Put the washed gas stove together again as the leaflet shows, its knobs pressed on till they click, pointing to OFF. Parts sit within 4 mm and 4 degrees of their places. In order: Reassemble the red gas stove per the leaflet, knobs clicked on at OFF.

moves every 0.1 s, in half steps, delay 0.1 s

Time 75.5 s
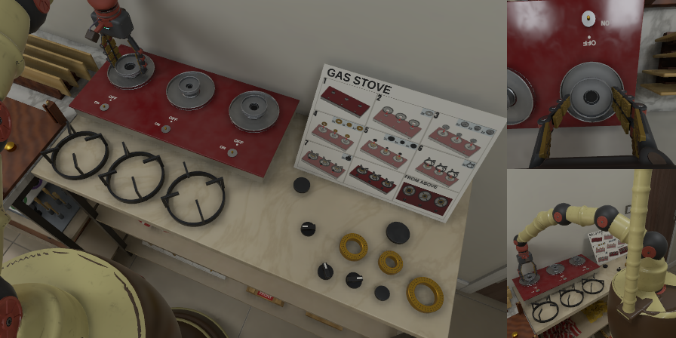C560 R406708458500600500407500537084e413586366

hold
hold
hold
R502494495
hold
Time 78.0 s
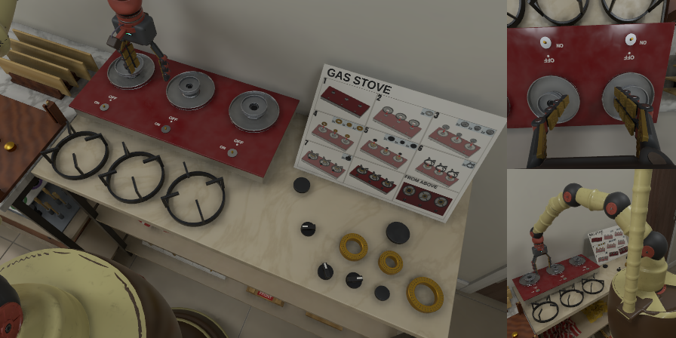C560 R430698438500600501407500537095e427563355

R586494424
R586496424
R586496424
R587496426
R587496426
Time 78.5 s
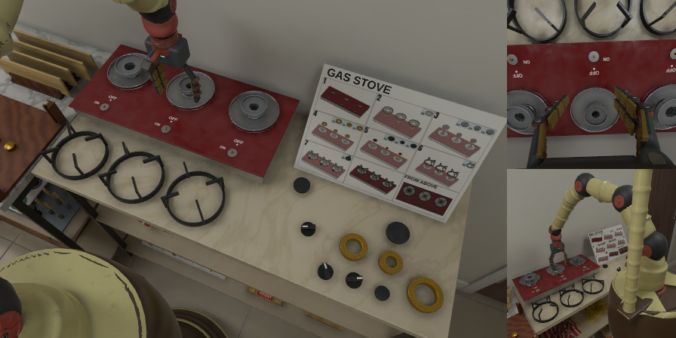C560 R454698418500600500407499537095e439553345

R586496424
R586496424
R586496424
R586498424
R585498427
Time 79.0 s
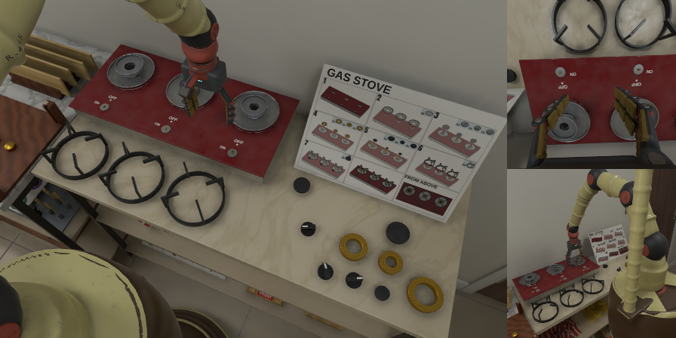C560 R477698399499600500407499537095e452548336

R585500427
R584504425
R586508424
R587512426
R585514427
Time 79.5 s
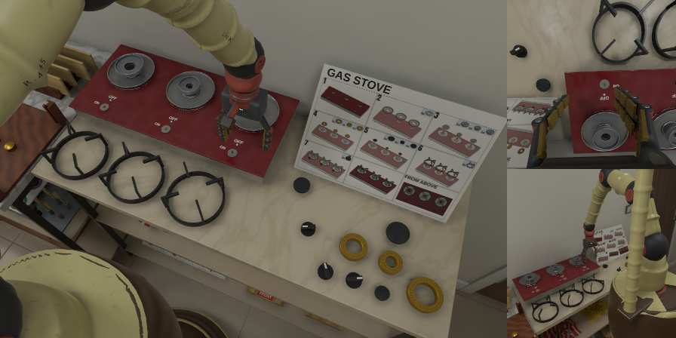C560 R500700380499600500407499537095e466547326

R583514426
R583514426
R583514426
R583514426
R584514428
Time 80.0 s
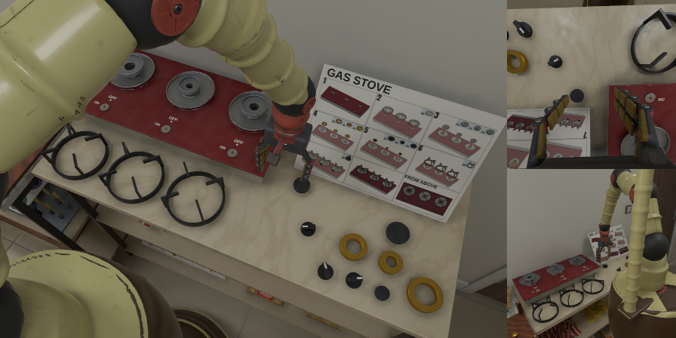C560 R523705360499600500407499537095e481550317

R584516428
R582514428
R581514427
R581514427
R581514427
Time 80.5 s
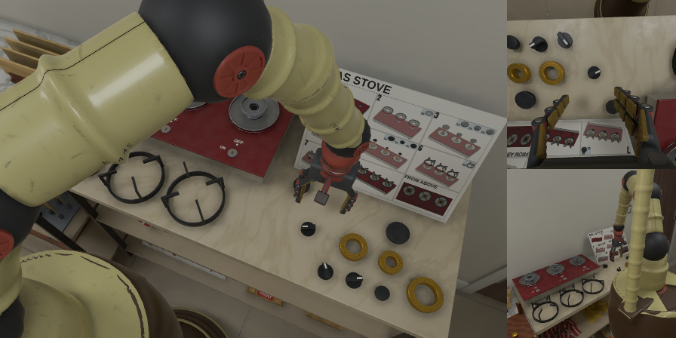C560 R546710341499600500407499537095e495556307

R582512428
R584512428
R584514428
R581514427
R581514427
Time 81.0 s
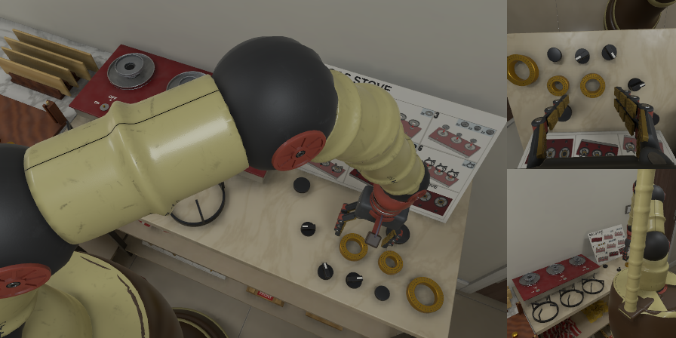C560 R569714322499600500407499537095e508565295

R582514428
R582512428
R582512428
R578512430
R571512434
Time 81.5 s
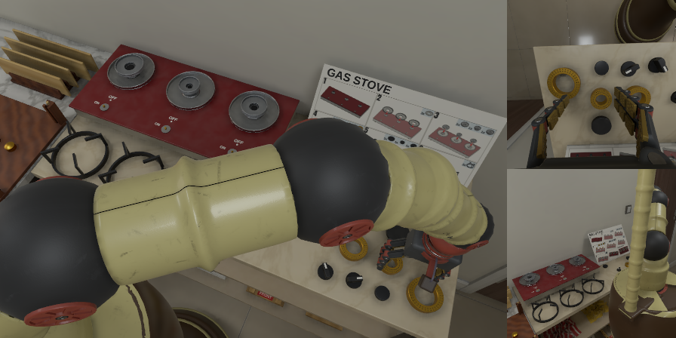C560 R592719304499600500407499537095e519577284

R557508449
R536504465
R515500485
R503496496
hold
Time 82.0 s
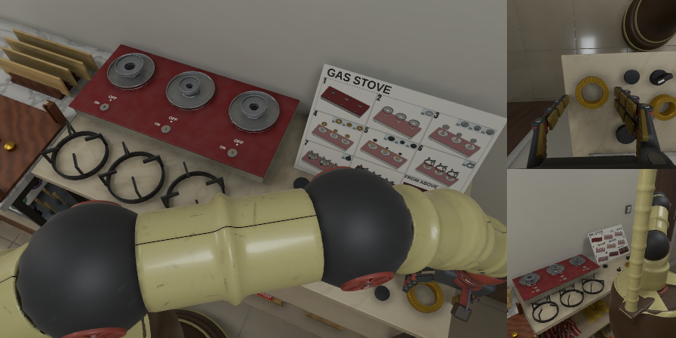C560 R601721296499600500407499537095e523583279

hold
hold
hold
hold
hold
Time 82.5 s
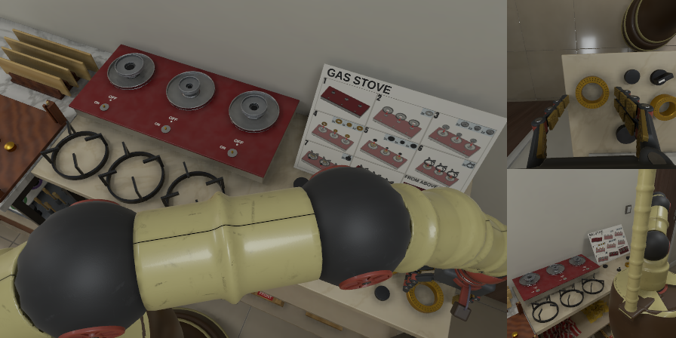C560 R601721296500600500407500537095e523583279

R494494501
hold
R494496501
hold
hold
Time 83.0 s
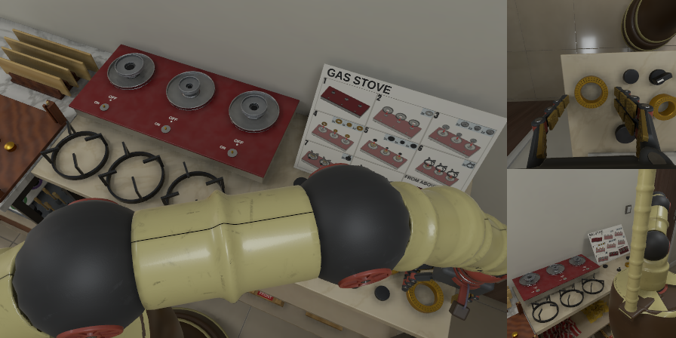C560 R601721296500600500407500537095e522583280

R496506497
R496516497
R496520497
R497518499502502499473
R496514497
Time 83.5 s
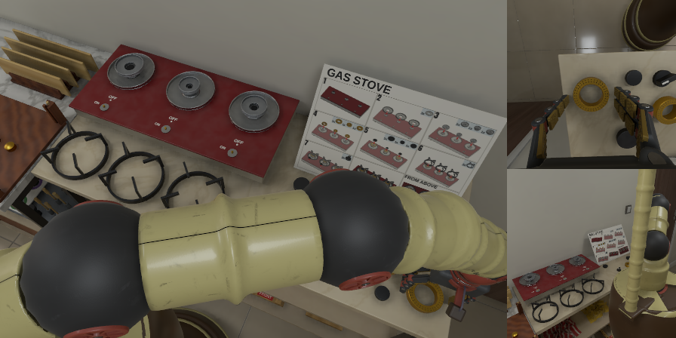C560 R601726296500600500407500538095e523586279

R496510497500500500500
hold
hold
hold
hold
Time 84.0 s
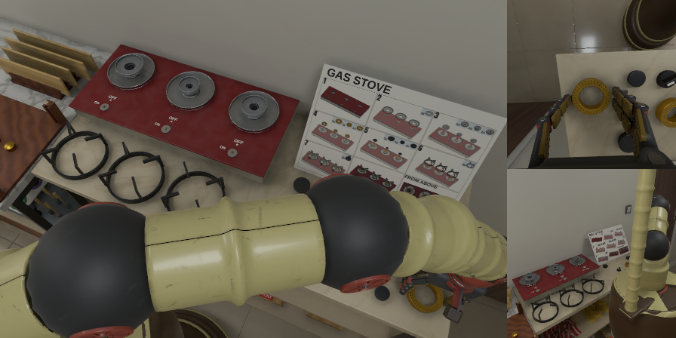C560 R601727296500600500407500538080e524588279

hold
hold
hold
R494478501
R488462507
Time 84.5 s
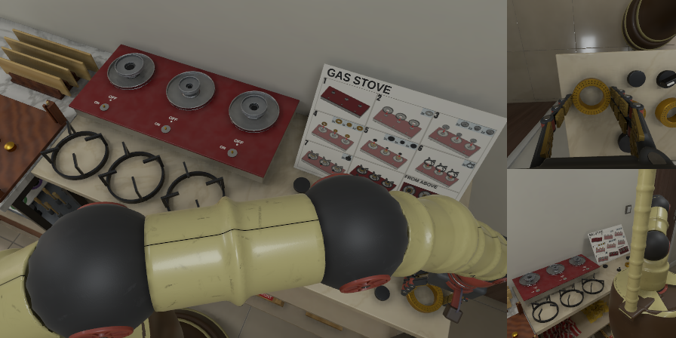C560 R600727296499600500407499538078e523587279

R469448526
R442450547
R423460564
R415470571
R413480570
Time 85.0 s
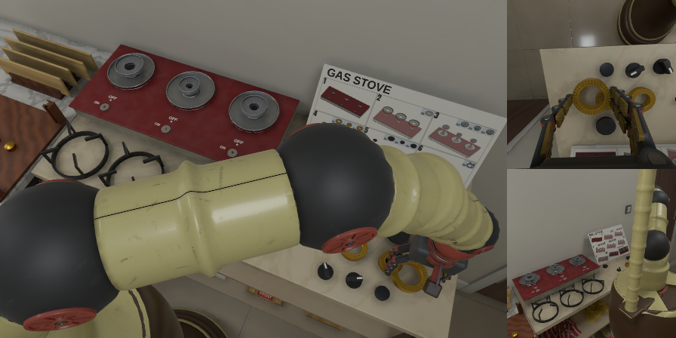C560 R585717309500600500407501538078e515571287

R414480569
R415478571
R415478571
R415478571
R413478570
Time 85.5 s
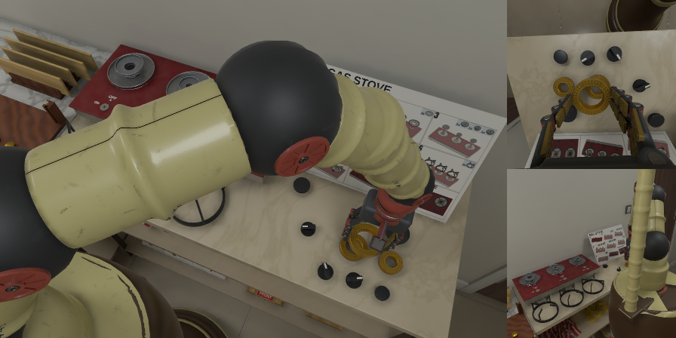C560 R562712328500600500407500538078e503561298

R414478572
R414478572
R415478571
R415478571
R413480570
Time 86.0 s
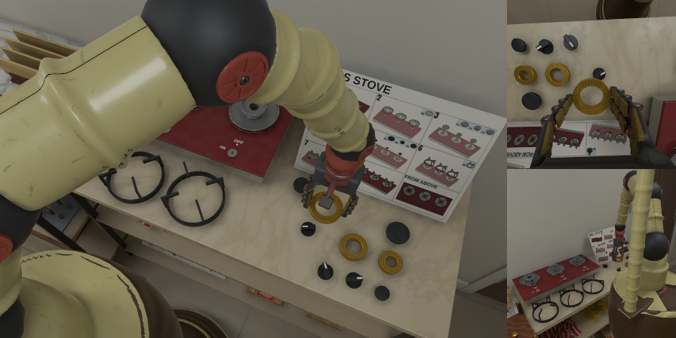C560 R540708347500600500407500538078e490553310

R414478572
R414478572
R416478572
R414480572
R414478572
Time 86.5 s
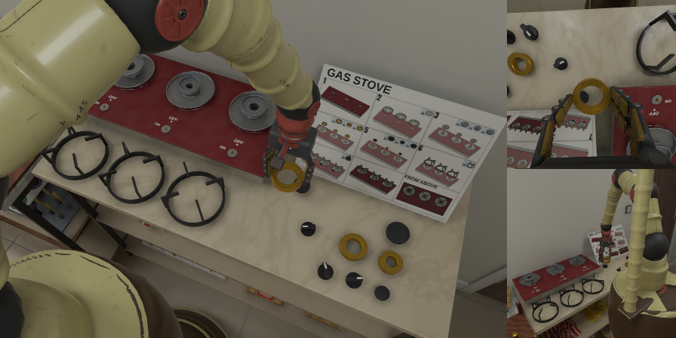C560 R517703365500600500407500538078e476548320

R414478572
R414480572
R414484572
R415484573
R415488573
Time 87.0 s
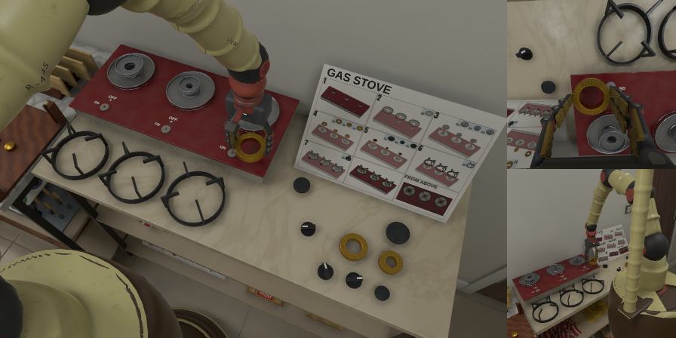C560 R493700385500600500407501538078e462547329

R416488572
R415490571
R415488571
R415488571
R414488569
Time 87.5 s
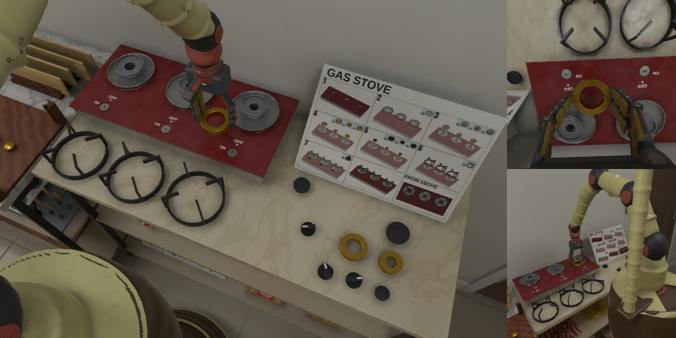C560 R470698404500600499407501538078e448549338

R415488571
R417490570
R418492572
R417494570
R417494570
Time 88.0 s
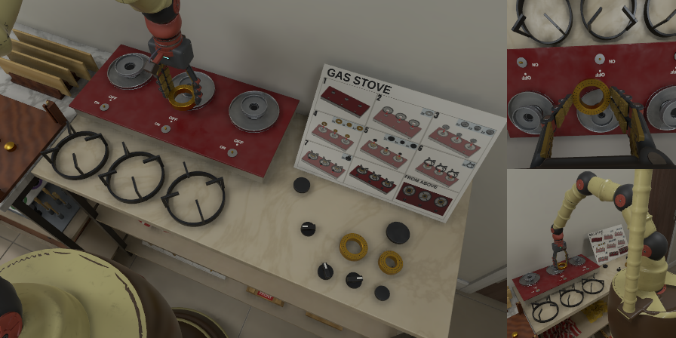C560 R447697423500600499407501538078e435555347

R416494568
R417492570
R417494570
R417494570
R416494568
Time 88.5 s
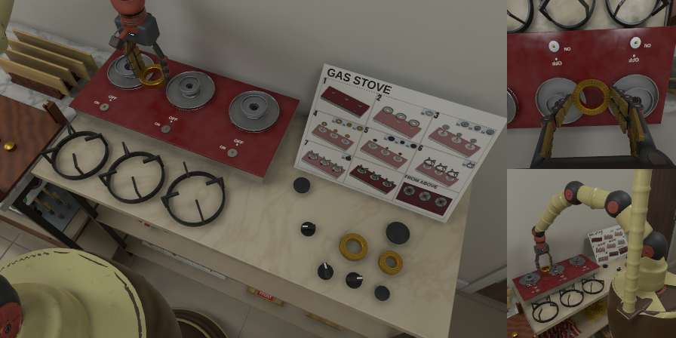C560 R424696442500600499407501538078e423565357

R420494566
R426494561
R442494548
R458494532
R480498513
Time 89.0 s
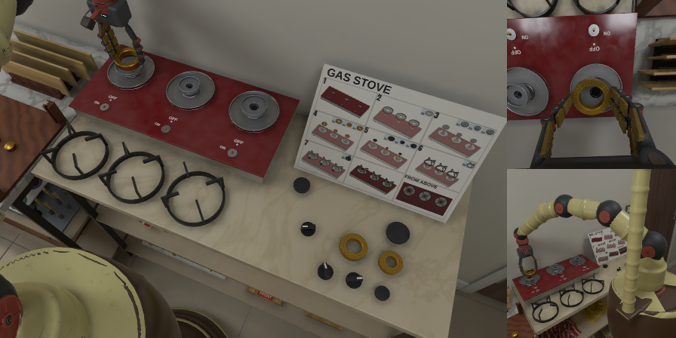C560 R406697457500600499407501538078e413578363

R496498502
R503500496
R503496496
hold
hold
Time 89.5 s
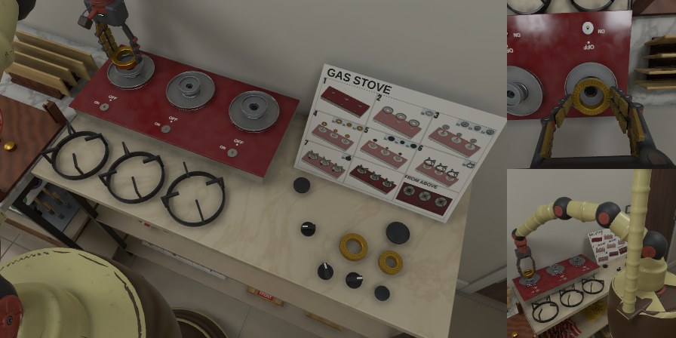C560 R405697458500600500407500538078e413579364

hold
hold
hold
R505494493
hold
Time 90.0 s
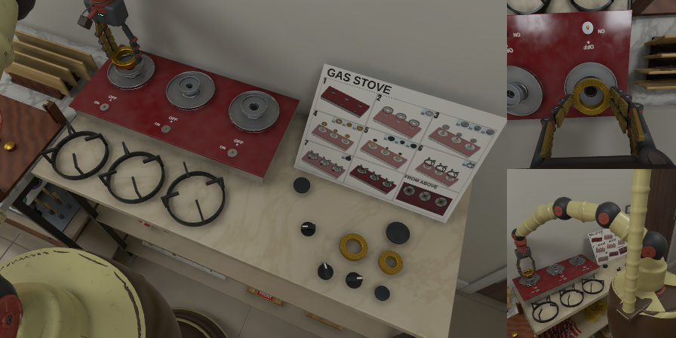C560 R405697458500600500407500538078e413579364

hold
hold
hold
hold
hold
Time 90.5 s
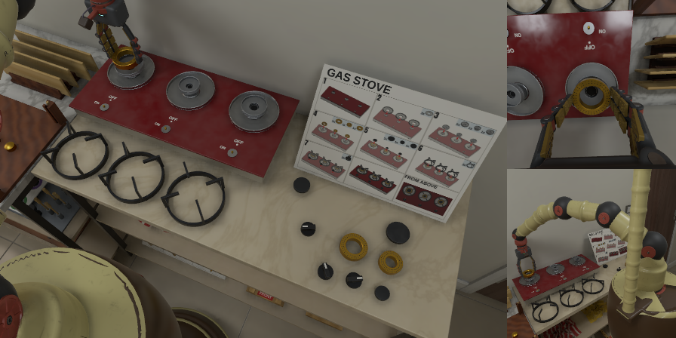C560 R406697458500600500407500538078e413579363

R503500496
R503506496
R502510495
R501510497
R501512497
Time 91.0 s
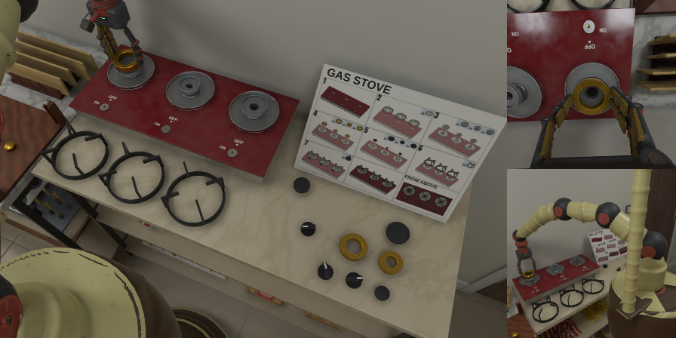C560 R406700458500600500407500538078e413581364

R500512496
R502508495
R502504495
hold
hold
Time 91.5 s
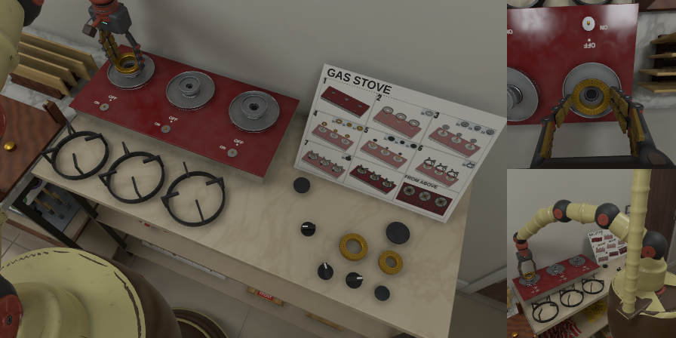C560 R406703458500600500407500538078e413582365

hold
hold
hold
R501498497500500500514
hold
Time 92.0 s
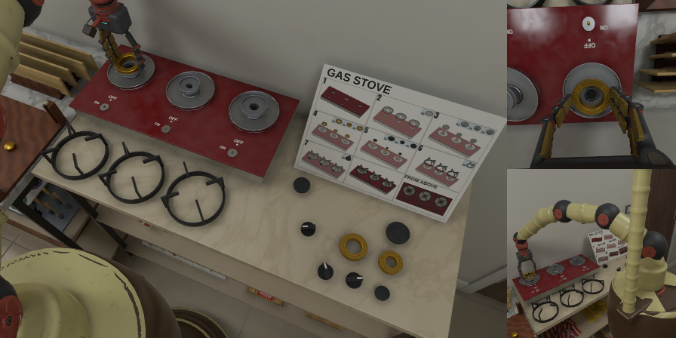C560 R406703458500600500407500538078e413583365

hold
hold
hold
hold
R503484494
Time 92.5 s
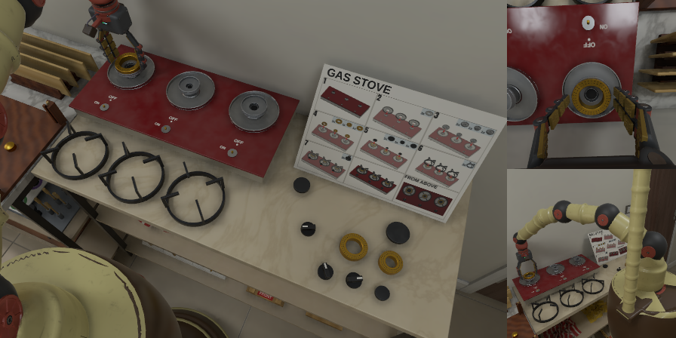C560 R406704458500600500407500538092e413583365

R507464492
R524456478500500500480
R552470454
R576486434
R585492427
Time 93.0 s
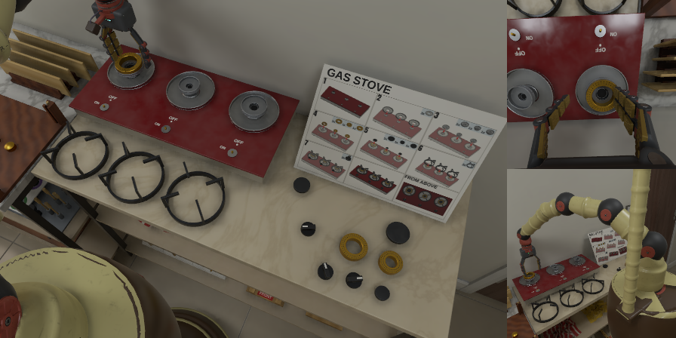C560 R416697450500600500407500538092e419571360

R588494427
R586498428
R584498428
R584498428
R585498427
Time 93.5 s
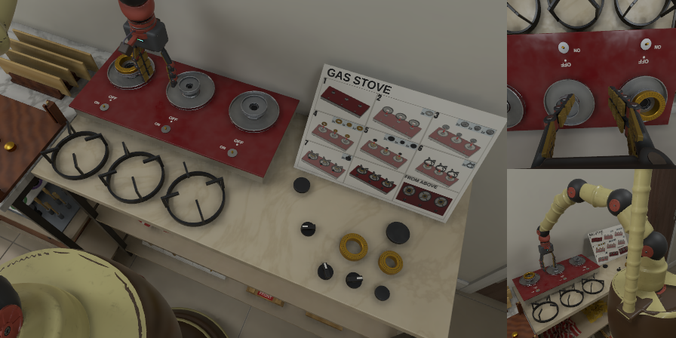C560 R439697431500600501407499538072e431558351

R587498426
R587498426
R586498428
R585500427
R586500428
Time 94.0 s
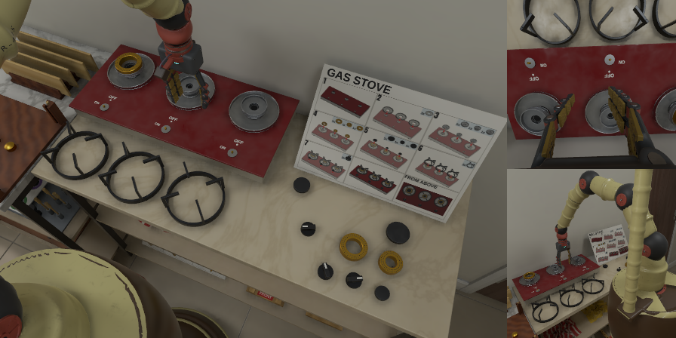C560 R462698412499600500407499538072e444551342

R585500427
R585498427
R586498428
R585502427499500498500
R585506427
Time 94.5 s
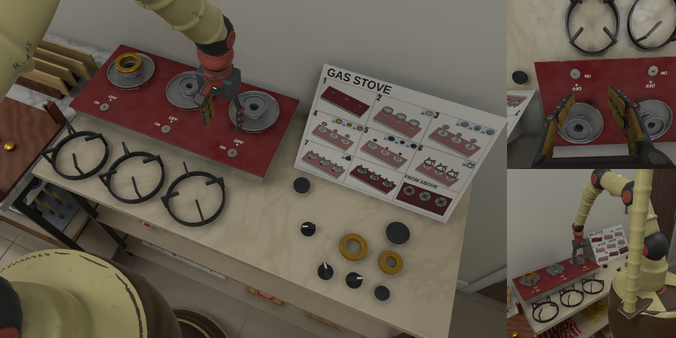C560 R485699394499600500407499538072e457548333

R584508428
R585510429
R585514429
R585516429
R585516429
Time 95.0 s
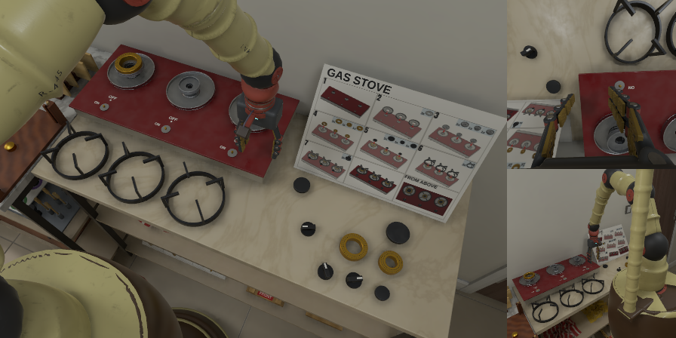C560 R508703375499600500407499538072e471549325

R584516428
R582516428
R583514430
R583514430
R580516429
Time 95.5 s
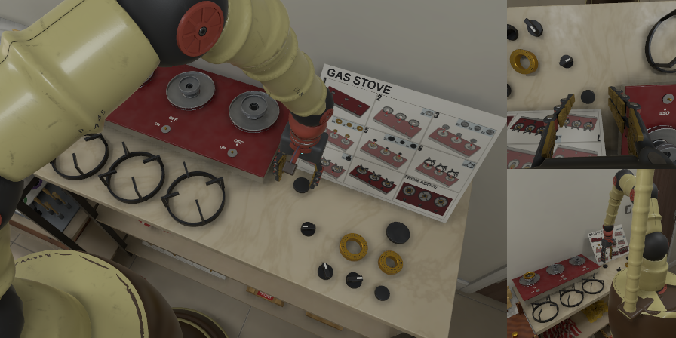C560 R531708357499600500407499537072e486553315

R580516429
R581514431
R581514431
R580516429
R582514428
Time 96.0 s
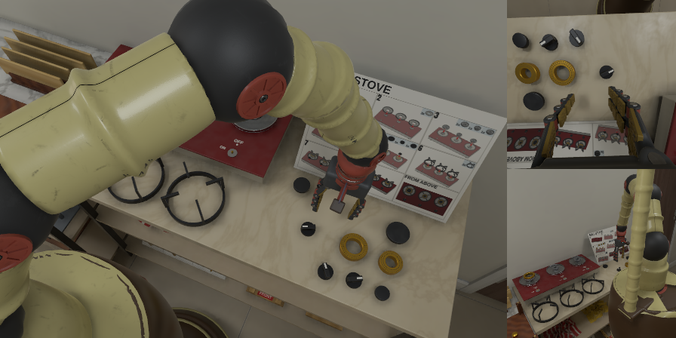C560 R554713339499600500407499538072e499561305

R582514428
R581514431
R579516432
R578514433
R564512442
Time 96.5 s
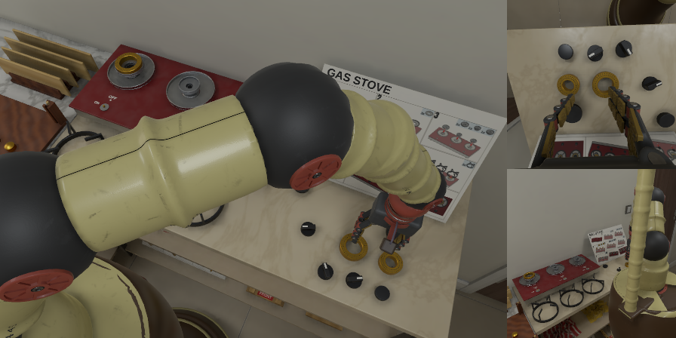C560 R577718321499600500407499538072e511571294

R548506458
R527502474
R510498490
hold
hold
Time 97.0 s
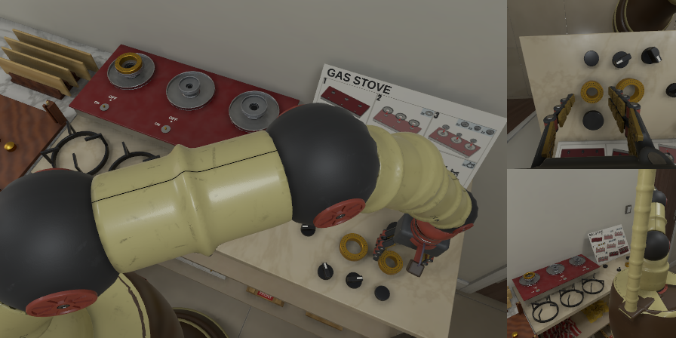C560 R584720315500600500407500538072e515575290

hold
hold
hold
hold
R494496501
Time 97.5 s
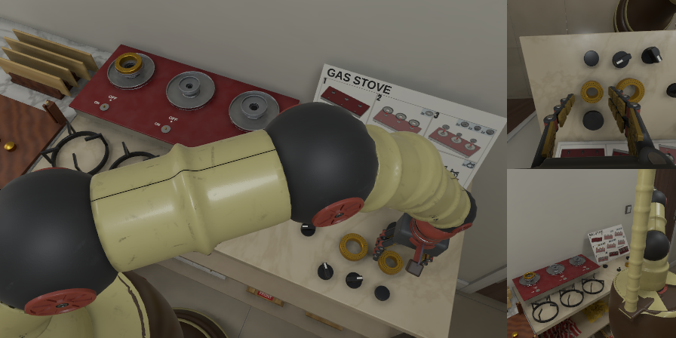C560 R584720315500600500407500538072e515575290

hold
R494496501
hold
hold
R499506498
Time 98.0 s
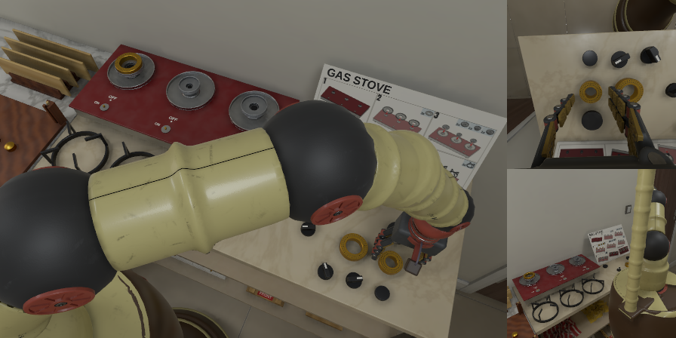C560 R584720315500600500407500538072e515574291

R499518498
R499524498
R499522498501500497472
R496516497
R495510498500500500500
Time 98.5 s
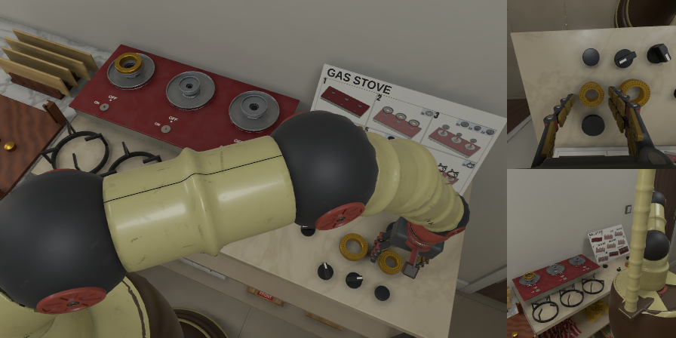C560 R584726315500600500407500538072e516579291

hold
hold
hold
hold
hold
